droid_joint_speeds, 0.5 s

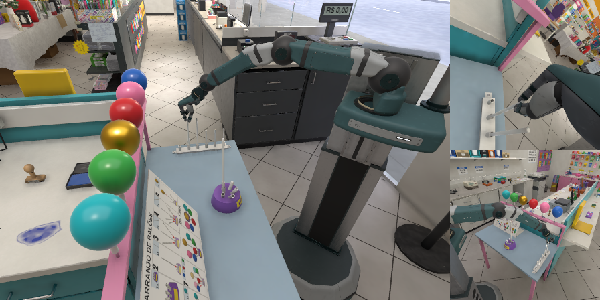R joints 81 79 47 17 0, 189 -755 60, 0 0 -100, 15 -99 1, 0, tips 15 34 125, 17 53 126, 6 44 72. Torso joints 829. Base. Camera 978 -18 673, -67 -43 -60, -55 83 3

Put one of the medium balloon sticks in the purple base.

[0.00, -0.09, 0.08, 0.00, 0.00, 1.00, 0.000, 0.000, 0.000, 0.000, 0.000, 0.000, 0.000, 0.000, -0.003, 0.000, 0.000, 0.000, 0.000]
